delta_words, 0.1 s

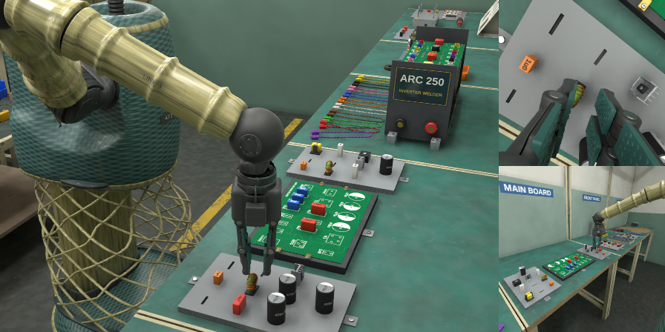R 11 571 827, 1 100 1, 100 -1 -6, 22. Base. Camera 639, 0 43 90, 100 0 0

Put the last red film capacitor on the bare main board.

R left 23 near 40 cw 14 tipleft 1 close 1 B500500500
